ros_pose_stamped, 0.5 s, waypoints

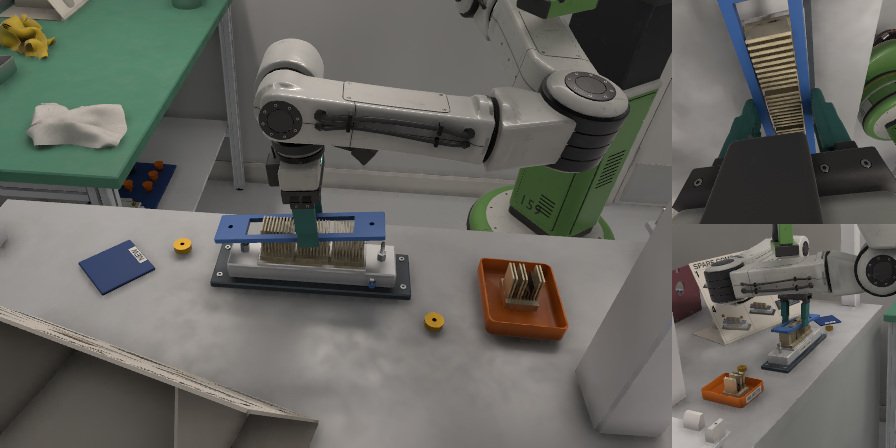R 741 136 100, -9 7 -99, -56 -83 0, 55. Base. Camera 1037 653 608, -42 -64 -65, -85 52 4
pose: {position: {x: 0.7414, y: 0.1361, z: 0.1005}, orientation: {x: -0.954, y: 0.294, z: 0.055, w: 0.018}}
gripper: {position: 0.0553}
base: {forward: 0.0000, left: 0.0000, turn_left: 0.000}

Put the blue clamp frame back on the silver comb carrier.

pose: {position: {x: 0.7254, y: 0.1457, z: 0.1125}, orientation: {x: -0.956, y: 0.295, z: 0.001, w: 0.002}}
gripper: {position: 0.0456}
